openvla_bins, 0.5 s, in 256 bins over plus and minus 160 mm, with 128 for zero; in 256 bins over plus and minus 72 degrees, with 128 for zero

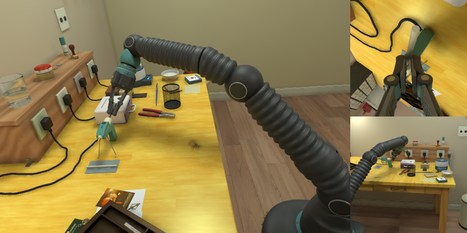R -213 -20 809, -33 94 0, 86 31 40, 6. Camera 489, -8 -85 -52

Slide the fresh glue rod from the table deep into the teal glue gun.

128 128 127 129 128 128 133
